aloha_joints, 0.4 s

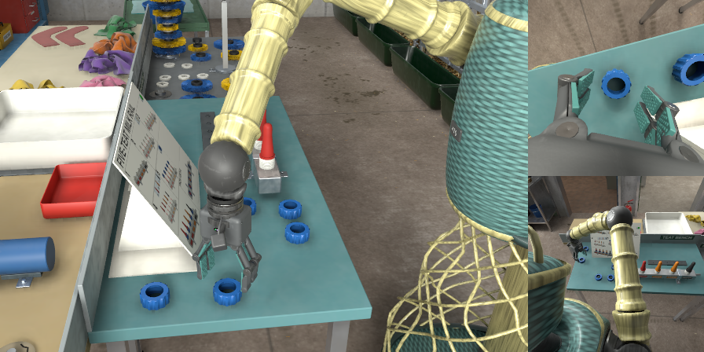R joints 116 -11 50 82 -51 -55 4, 692 278 59, 0 0 -100, 92 -39 0, 78. Torso joints 619. Base. Camera 639 1053 717, -1 -87 -50, -100 1 2
[2.025, -0.188, 0.878, 1.439, -0.893, -0.959, 0.069, 0.70, 0.619, 0.000, 0.000, 0.000]

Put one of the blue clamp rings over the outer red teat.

[1.997, -0.204, 0.850, 1.430, -0.902, -0.929, 0.072, 0.70, 0.619, 0.000, 0.000, 0.000]
